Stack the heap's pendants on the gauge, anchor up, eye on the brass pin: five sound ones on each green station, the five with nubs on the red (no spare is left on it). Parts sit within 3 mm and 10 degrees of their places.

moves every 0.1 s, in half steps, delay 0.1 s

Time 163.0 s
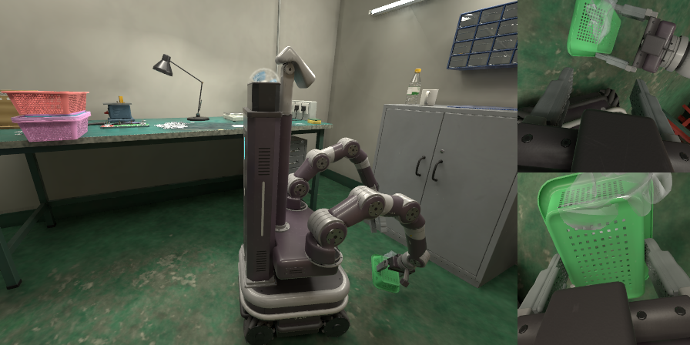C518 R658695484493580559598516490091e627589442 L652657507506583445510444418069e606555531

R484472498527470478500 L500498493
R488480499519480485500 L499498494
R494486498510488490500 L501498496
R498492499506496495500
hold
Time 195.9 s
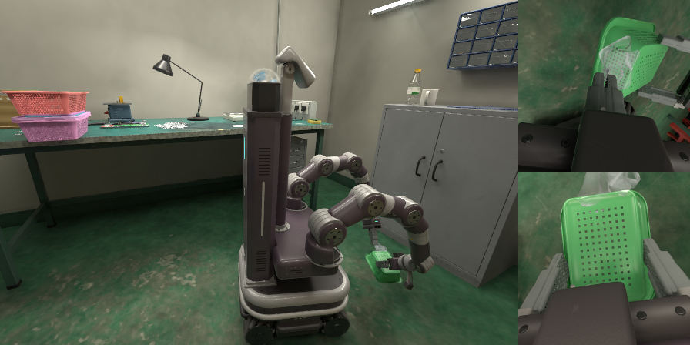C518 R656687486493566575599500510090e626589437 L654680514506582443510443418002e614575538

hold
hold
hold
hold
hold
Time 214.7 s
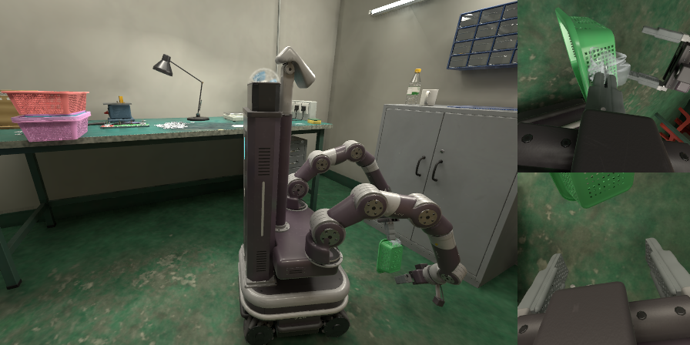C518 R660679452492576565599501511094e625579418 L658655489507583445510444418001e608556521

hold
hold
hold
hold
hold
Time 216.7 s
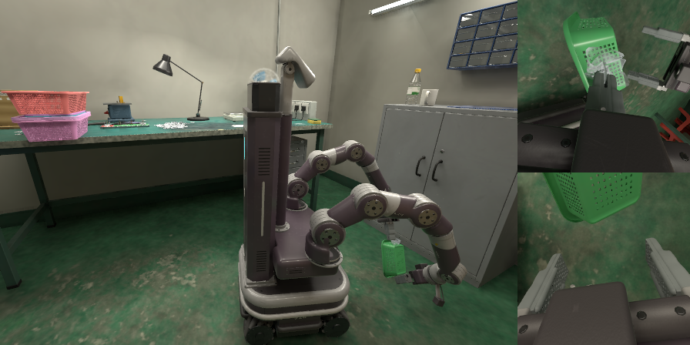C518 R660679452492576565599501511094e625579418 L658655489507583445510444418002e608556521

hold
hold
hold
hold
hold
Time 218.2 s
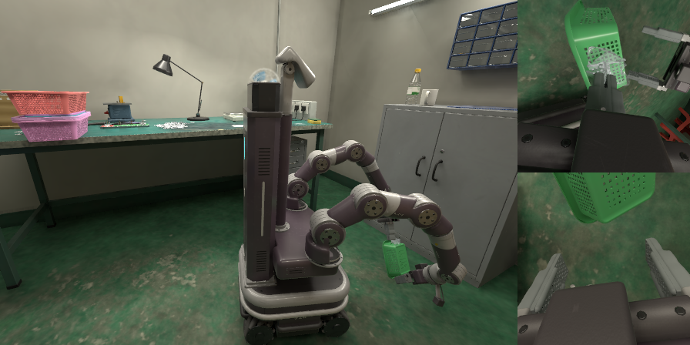C518 R660679452492576565599501511094e625579418 L658655489507583445510444418001e608556521

hold
hold
hold
R500498497498500499500 L500500500499492504500
R499498494496500499500 L500504497499482512500
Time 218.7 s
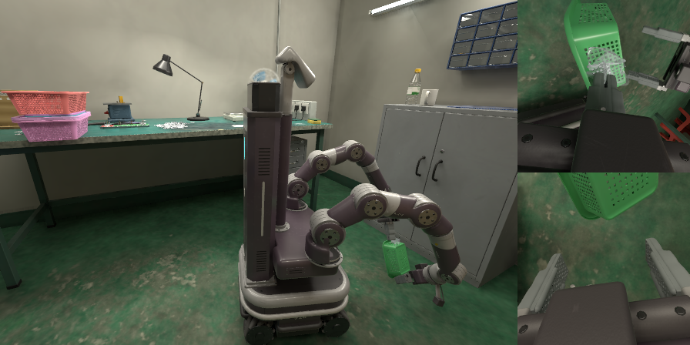C518 R660679452492576565599501511094e625579418 L658655489507583445511444418002e608556521

R500498490493500500500 L498510496499468522500
R501498486491500498500 L498516493497454530500
R502500481490500497500 L498520493495440539500
R502500481488500499500 L498522493495432544500
R500500483488500499500 L499522492496430545500
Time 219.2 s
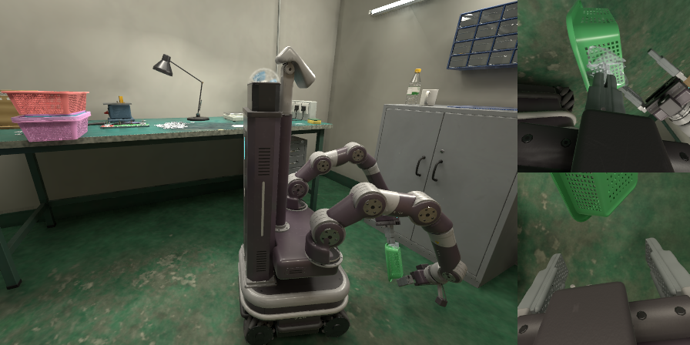C518 R660679449493581559599501511094e624577418 L658660487506583445557452433001e610558520

R503500482488500499500 L497522490495428546500
R502500484488500499500 L497522490495428546500
R502498487491500498500 L497522490495430546500
R500498490493500500500 L497522490495430546500
L497524490495428546500
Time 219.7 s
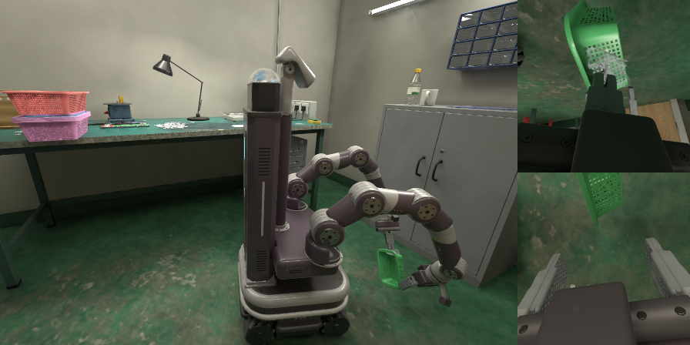C518 R661680444494586551599501510094e624574419 L657666485506583445598486489001e613562518

L499524492496428545500
L499522492496428545500
L497522490495428546500
L497522490495428546500
L497522490495428546500
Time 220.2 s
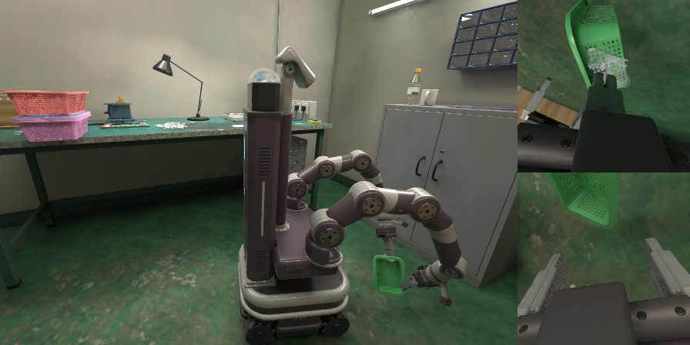C518 R661680444494586550599501510094e624574419 L657673482506583445580529553002e615567516

L496522492496432545500
L498518493497442538500
L499514494497452530500
L500510497497468520500
L500506497499480512500
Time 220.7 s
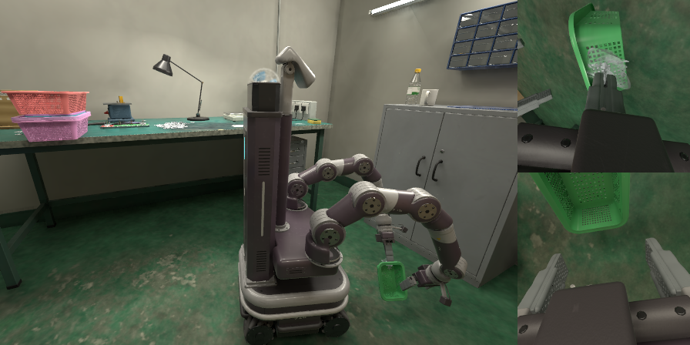C518 R661680444494586550599501510094e624574419 L657679480506583445528551581002e618571515

hold
L498498499500498503500
hold
hold
hold
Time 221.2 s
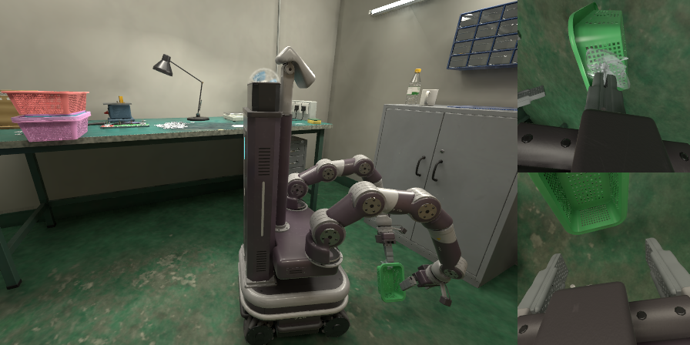C518 R661680444494586550599501510094e624574419 L656679480506583445521553582002e618572515

hold
hold
hold
hold
hold
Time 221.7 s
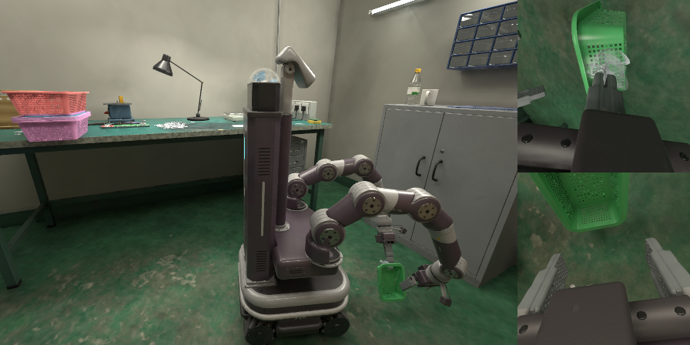C518 R661680444494586550599501510094e624574419 L657679480506583445521553582002e618572515

hold
hold
hold
hold
hold
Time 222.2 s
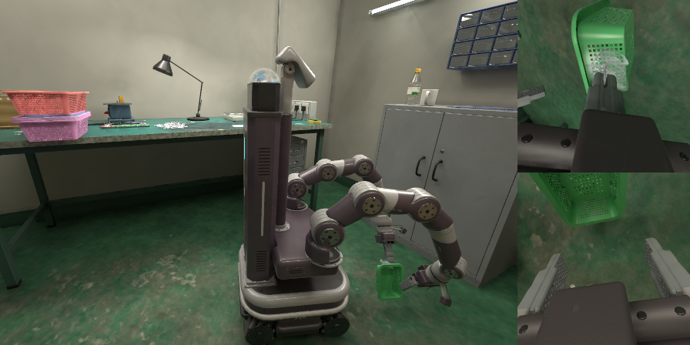C518 R661680444494586550599501510094e624574419 L657679480506583445521553582002e618572515

hold
hold
hold
hold
hold
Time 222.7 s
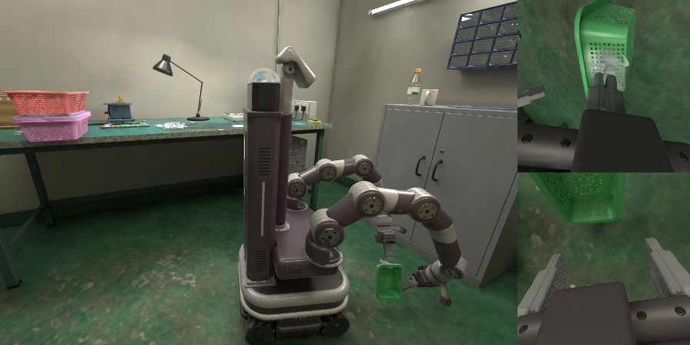C518 R661680444494586550599501510094e624574419 L657679480506583445521553582002e618572515

hold
hold
hold
hold
hold
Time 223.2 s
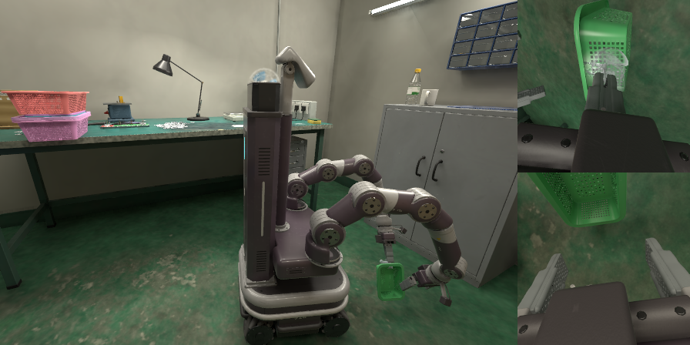C518 R661680444494586550599501510094e624574419 L657679480506583445521553582002e618572515

hold
hold
hold
hold
hold
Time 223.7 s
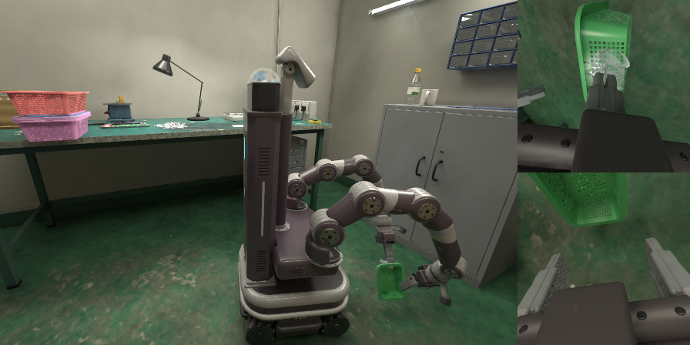C518 R661680444494586550599501510094e624574419 L657679480506583445521553582002e618572515

hold
hold
hold
hold
hold
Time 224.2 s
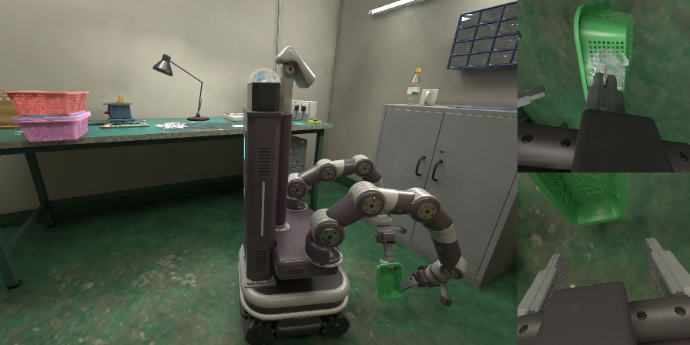C518 R661680444494586550599501510094e624574419 L657679480506583445521553582002e618572515

hold
hold
R500498500498500499492 L499502502
L499510504
R498498499500500500492 L500520507
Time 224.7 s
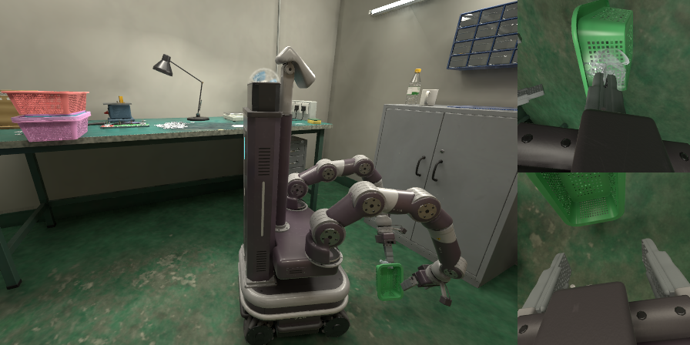C518 R661680444494587549599501510086e624574419 L657680480506583445521553582002e618572515

L498530509
R500498500500500500492 L497540510
L498546513
R500498500500500500492 L498544519
L497540523
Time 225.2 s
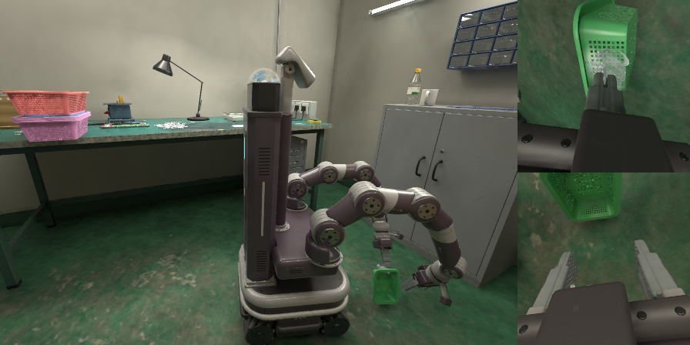C518 R661680444494587549599501510062e624574419 L656690483505583445521553582002e620580516

R500498500500500500492 L494536531
R499500502 L495532536
R497502510498500499492 L495528539
R496506522 L494526541
R493512540496500499492 L493530540
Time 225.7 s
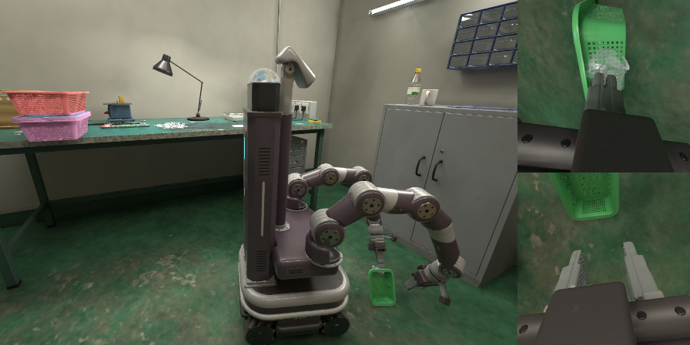C518 R661680445494587549599500510046e624574419 L655699492506583445521553582002e622588523

R489518557493498500500 L494534538
R488520566493498500492 L495536536
R488520566494500498500 L496534535
R487522563494500498492 L495536534
R487524563494500498500 L496536532
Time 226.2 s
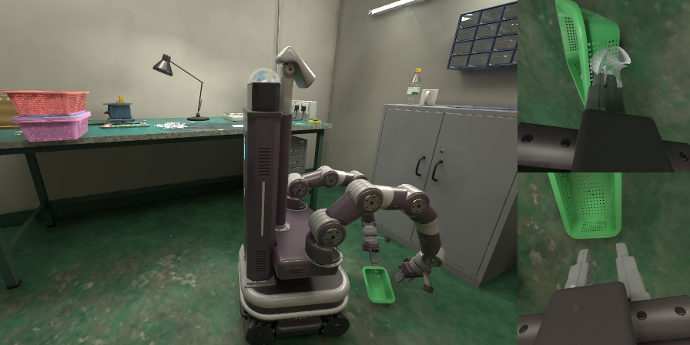C518 R658686461495590544599500511022e624576431 L654709502506583445521553582002e622597530

R490532560493500500492 L495540529
R491540556491500498500 L495542526501500498500
R494546551492500497500 L497540520
R495548546494500498500 L498536519
R495546539494498498500 L498530516
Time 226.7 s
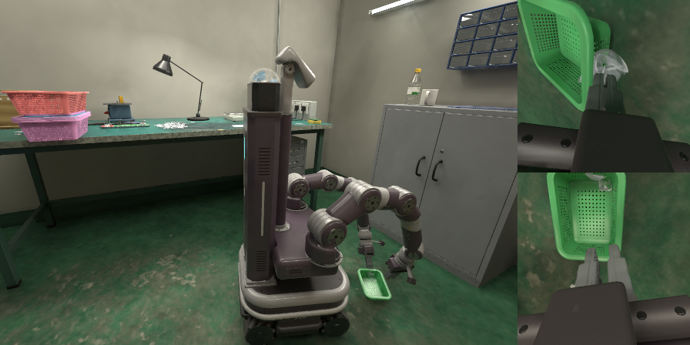C518 R655697477496593537599500511014e623583444 L653720509506583444521554582002e621608536

R496540532 L497524510
R497528523497500498497 L500516507
R499516514498500499497 L501510506
R500506507 L500504503
hold
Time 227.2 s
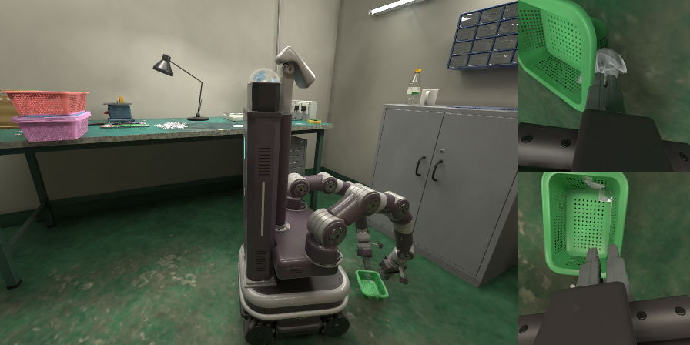C518 R654705484496594534599500512011e624591451 L653725512506583444520554582002e620614538

R500498500
hold
L500500500
hold
hold
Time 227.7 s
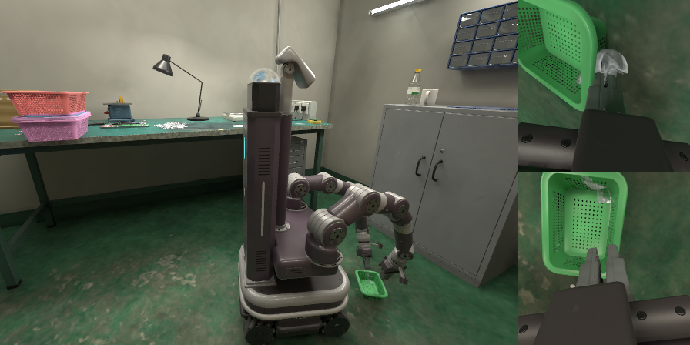C518 R654705484496594534599500512011e624592451 L653725512506583444521554582002e620614538

hold
hold
hold
hold
hold
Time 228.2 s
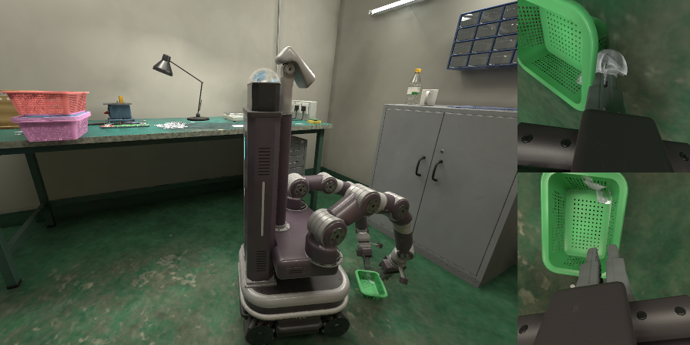C518 R654705484496594534599500512011e624592451 L653725512506583444521554582002e620614538

hold
hold
hold
hold
hold
hold
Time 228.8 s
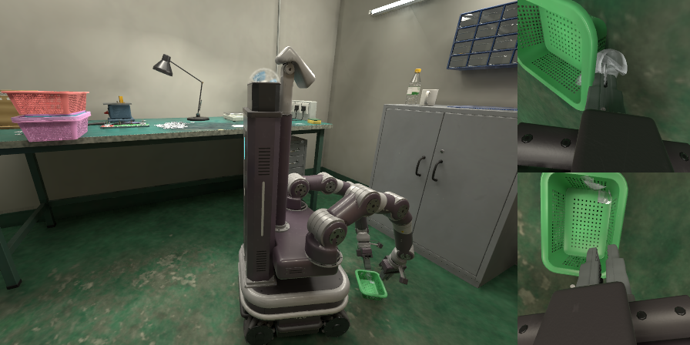C518 R654705484496594534599500512011e624592451 L653725512506583444521553582002e620614538

hold
hold
hold
hold
hold
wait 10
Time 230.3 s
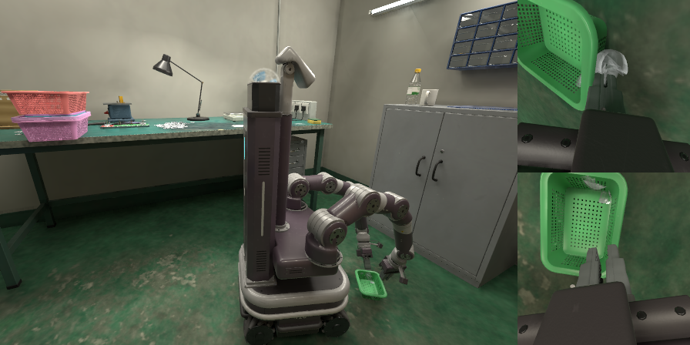C518 R654705484496594534599500512011e624592451 L653725512506583444521553582002e620614538

hold
hold
hold
hold
hold
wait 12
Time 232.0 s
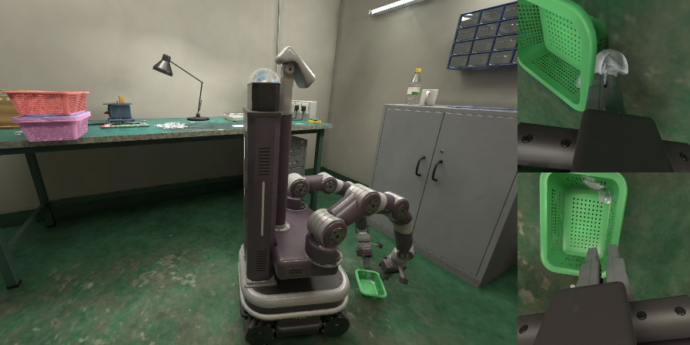C518 R654705484496594534599500512011e624592451 L653725512506583445521553582002e620614538

hold
hold
hold
hold
hold
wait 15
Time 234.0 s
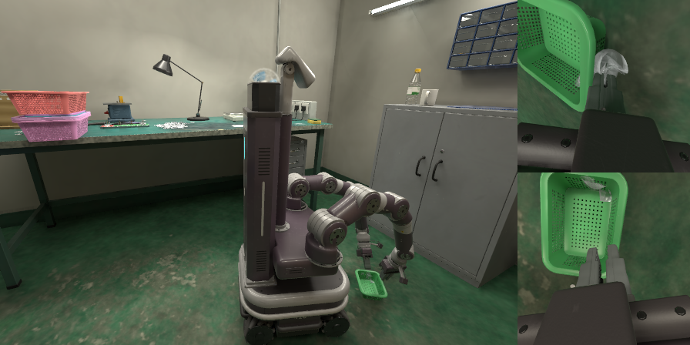C518 R654705484496594534599500512011e624592451 L653725512506583445521553582002e620614538

R495502504500504500525
R490508510500510500500
R483518522501520498500
R479526531501526498500
R475530533503530500500
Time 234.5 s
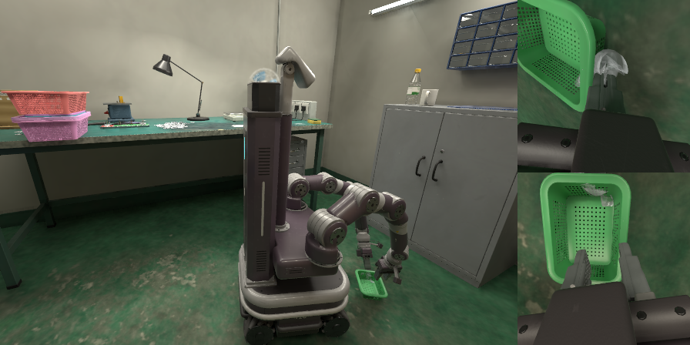C518 R651708487500594535600500502036e622593453 L653725512506583445521553582002e620614538

R476532532504530498500
R479536527504524498500
R486542522503518500500
R491544516
R497542510e501542508
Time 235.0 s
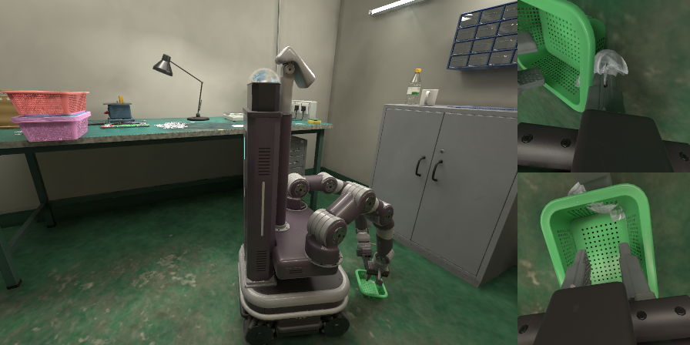C518 R646719495507593536598500480036e616602458 L653725512506583445521553582002e620614538

R501536506
R500528503
R502516504
R500510503
hold
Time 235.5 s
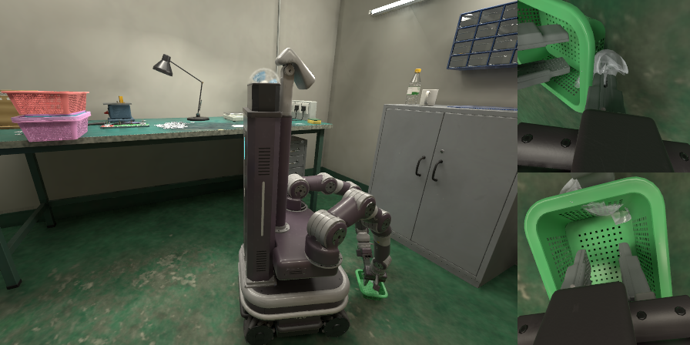C518 R646727496507593536598500480036e616611460 L653725512506583445521553582002e620614538

hold
hold
hold
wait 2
R500502500
R500506500501502498500
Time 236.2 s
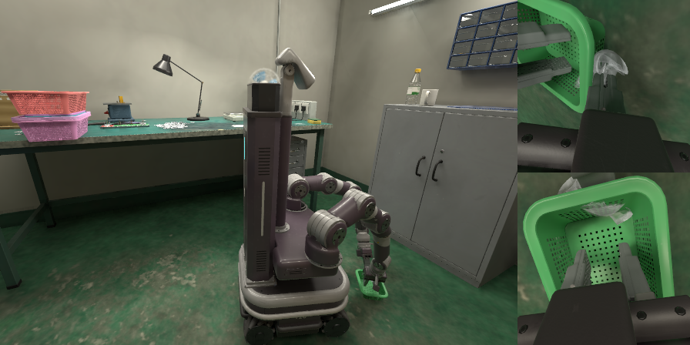C518 R646728496508593536598500480036e616612460 L653725512506583445521553582002e620614538

R500508500
R500508500
R500508500
R500508500
R498508499
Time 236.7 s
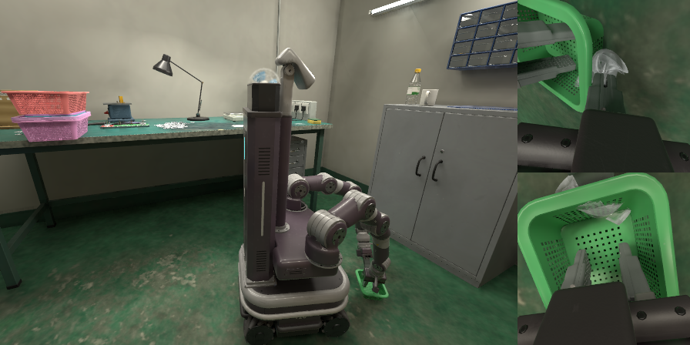C518 R646730496508593537598499479036e615614460 L653725512506583445521553582002e620614538

R498508499
R498512499
R498516499
R500498500 L500498500
R498498499
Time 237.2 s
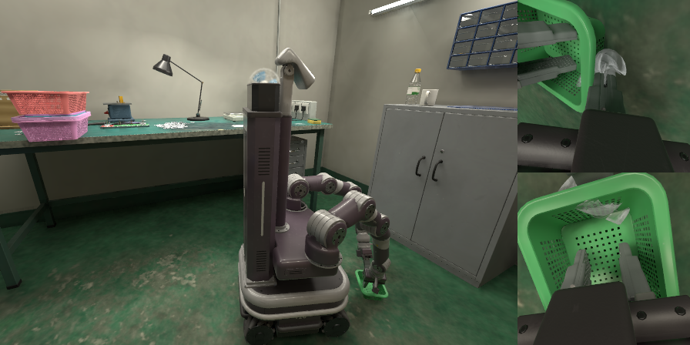C518 R646731496508593537598500479036e615615460 L653725512506583445521553582001e620615537

hold
hold
hold
L500498500502500501500
hold
hold
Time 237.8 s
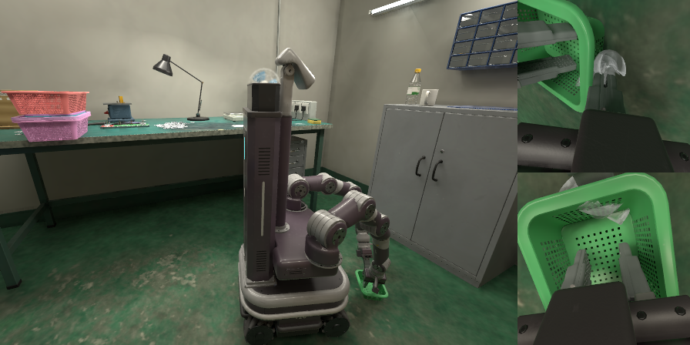C518 R646730496508593537598499479036e615615460 L653725512506583445521553582002e620615538

hold
hold
hold
hold
hold
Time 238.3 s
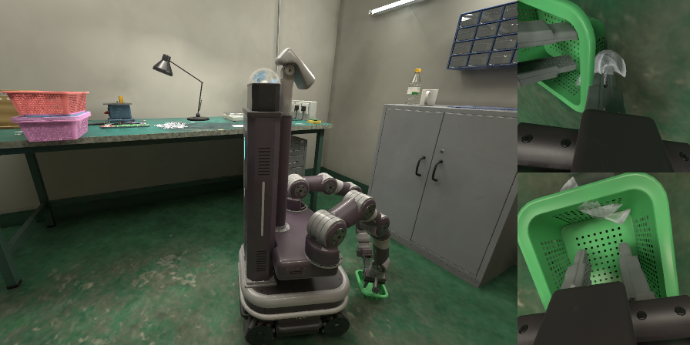C518 R646730496508593537598499479036e615615460 L653725512506583445521553582002e620615537

hold
hold
hold
hold
R498502499
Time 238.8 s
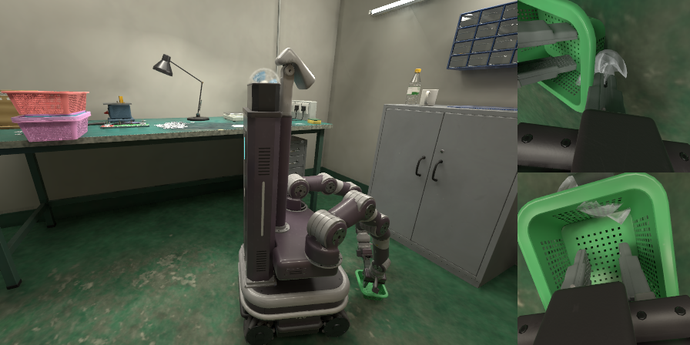C518 R646730496509593537598499479036e615615460 L653725512506583445521553582002e620615537

R498506499
R498508499
R498510499
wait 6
L499496502
L500492503
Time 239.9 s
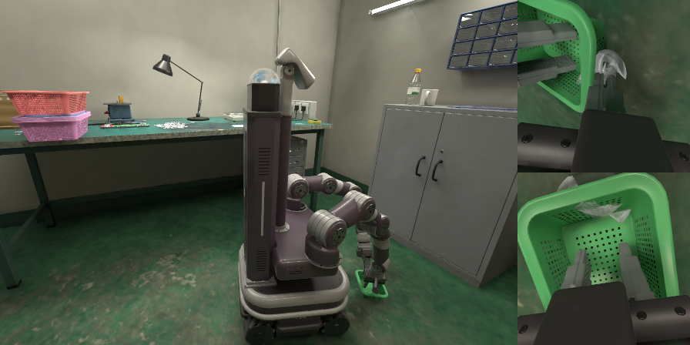C518 R646731496508593537598500479036e615615460 L653725512506583445521553582002e620615537

L499488504
L501484506
L502484507
L504482508
L504482508
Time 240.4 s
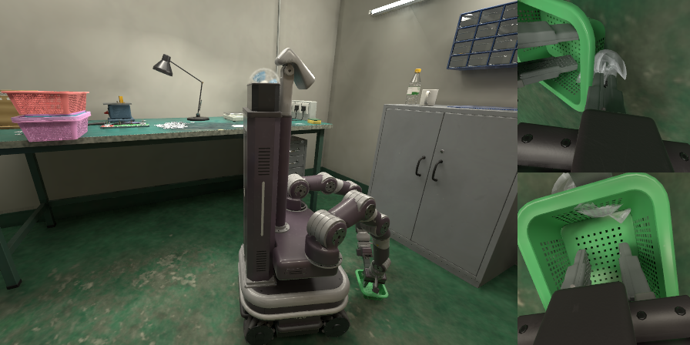C518 R647730496508593537598500479036e615615460 L652724512505583445520553582002e620613538

L505480506
L504478505
L504478505
L504478505
L505478506
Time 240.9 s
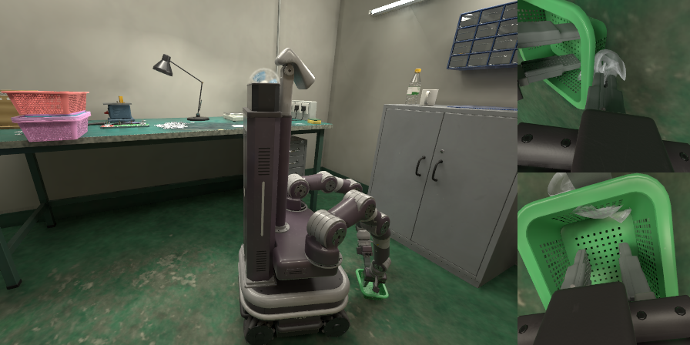C518 R647729497508592537598500479036e615614460 L652721513506584445521553583002e620611538

L505476506
L504474508
L505474506
R500498500500500500500 L500498500501500498500
hold
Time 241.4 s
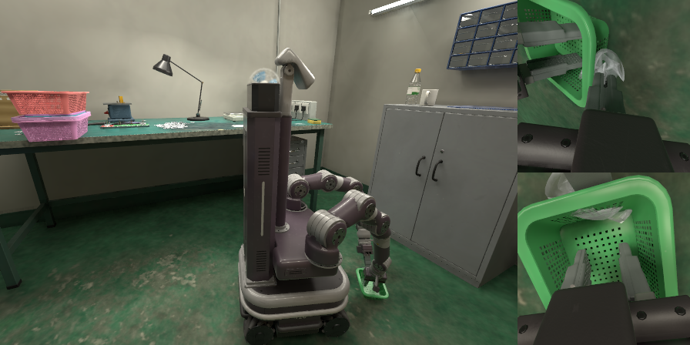C518 R647729497508592537598500479036e616613459 L653719512506584446521552583002e621608538

hold
hold
L500496500500500500500
hold
hold
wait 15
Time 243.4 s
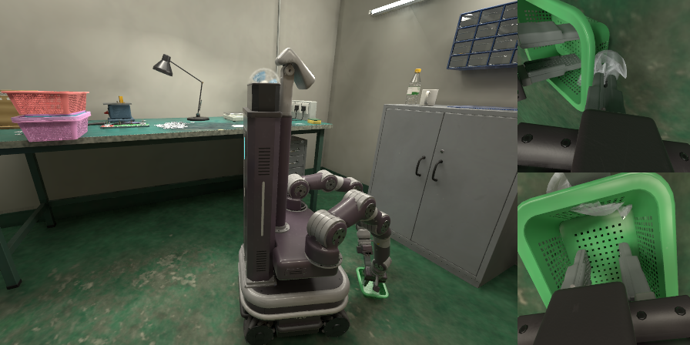C518 R647728497508592537598500479036e616613460 L652720512506584446521552583002e621608538

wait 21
R500504500 L502504504
R500506500 L504510505
R498506499 L507516508
R498506499 L508520509
R500506500 L510526510
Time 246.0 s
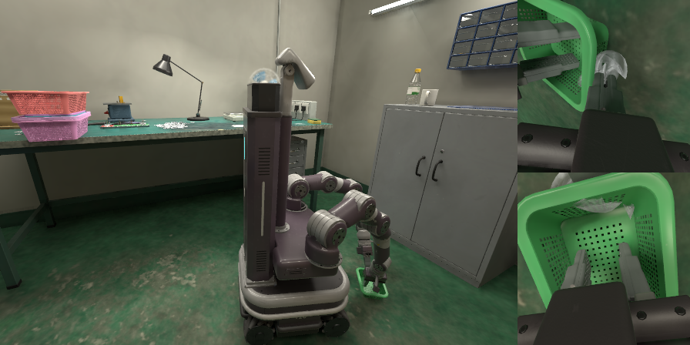C518 R647729497508592537598500479036e615614460 L653722513506584445521552583002e620612538

R500504500 L510526510
L507520508
L505514506
L502510504
R500500500
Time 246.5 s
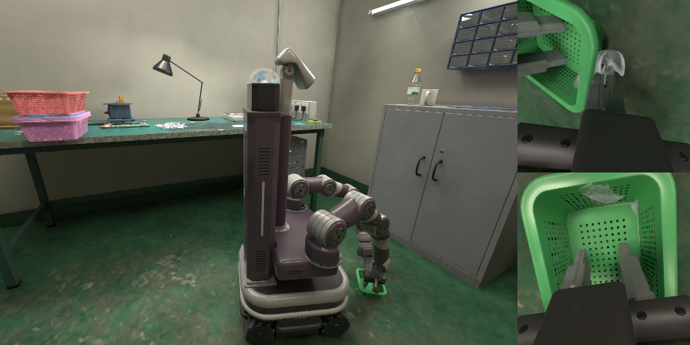C518 R647731497508592537598500479036e615615459 L655727515505583445521553582002e619619539

hold
hold
hold
hold
hold
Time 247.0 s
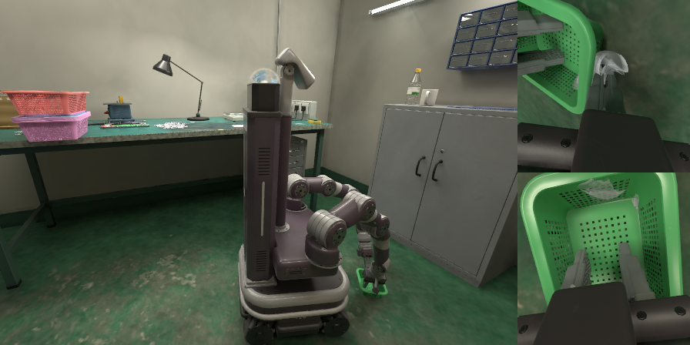C518 R647731497508592537598500479036e615616460 L655727516506583445521553582002e619619539

hold
hold
L499504502
L500504507
L502504511
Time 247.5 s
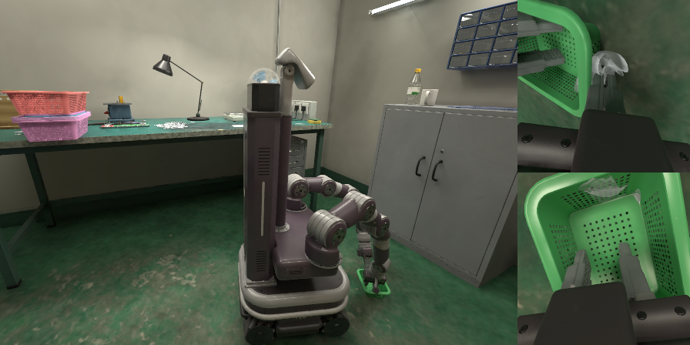C518 R647731497508592537598500479036e615616460 L655727516506583445521553582002e619619539

L502504511
L502502511
L502502511
L502502511
L503502512
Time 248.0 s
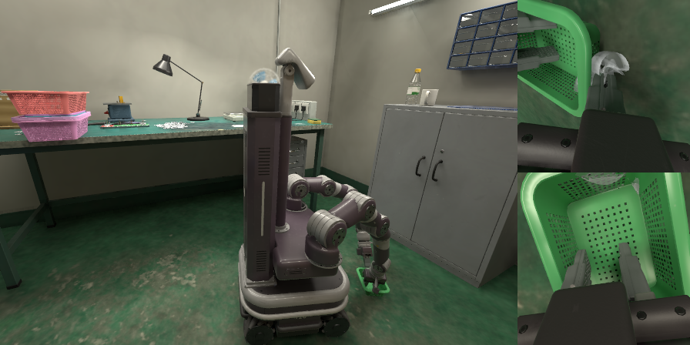C518 R647731497508592537598500479036e615615460 L656727519506583445521553582002e618620541

L503504512
L502504514
L502502514
L502502511
L502502511
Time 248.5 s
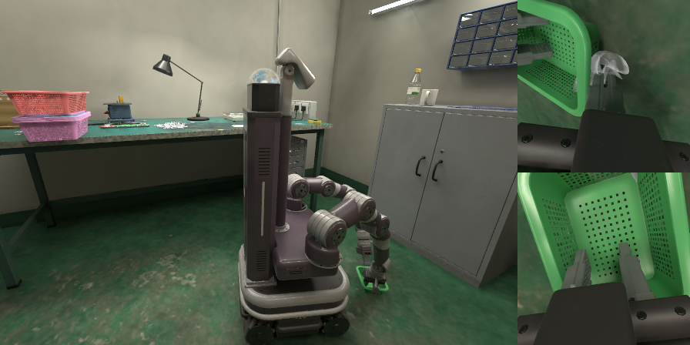C518 R647731497508592537598500479036e615615459 L657727522506583445521553582002e618621543

L502502511
L502502511
L503502512
L502504514
L500504513
